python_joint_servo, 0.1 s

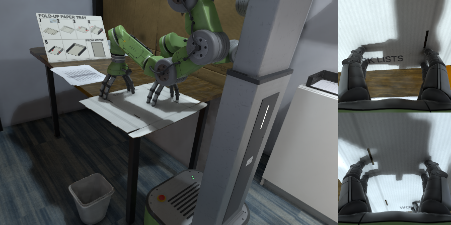R joints -59 -48 95 51 42 -122 11, 255 85 765, 1 0 -100, 1 100 0, 126, tips 19 -74 146, 18 74 147, -18 74 147, -18 -74 147. L joints 5 -34 71 71 53 -138 -43, 418 226 765, 1 0 -100, 1 100 0, 126, tips 18 74 147, 18 -74 147, -18 -74 146, -18 74 147. Torso joints 620. Base. Camera -431 777 1182, 61 -66 -44, -69 -72 12
right.servo_j([-1.022, -0.830, 1.655, 0.899, 0.725, -2.129, 0.196])
right.gripper.move(0.126)
right.move_thumb(0.019, -0.074, 0.146)
right.move_index(0.018, 0.074, 0.147)
right.move_middle(-0.018, 0.074, 0.147)
right.move_ring(-0.018, -0.074, 0.147)
left.servo_j([0.088, -0.589, 1.234, 1.248, 0.924, -2.415, -0.750])
left.gripper.move(0.126)
left.move_thumb(0.018, 0.074, 0.147)
left.move_index(0.018, -0.074, 0.147)
left.move_middle(-0.018, -0.074, 0.146)
left.move_ring(-0.018, 0.074, 0.147)
torso.move(0.620)
base.move(0.000, 0.000, 0.000)

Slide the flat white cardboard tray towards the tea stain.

right.servo_j([-1.064, -0.801, 1.630, 0.899, 0.743, -2.145, 0.301])
right.move_thumb(0.019, -0.071, 0.147)
right.move_ring(-0.018, -0.072, 0.147)
left.servo_j([0.097, -0.613, 1.248, 1.253, 0.919, -2.408, -0.817])
left.move_thumb(0.019, 0.074, 0.146)
left.move_index(0.018, -0.072, 0.147)
left.move_middle(-0.018, -0.073, 0.147)
left.move_ring(-0.018, 0.073, 0.146)
torso.move(0.616)
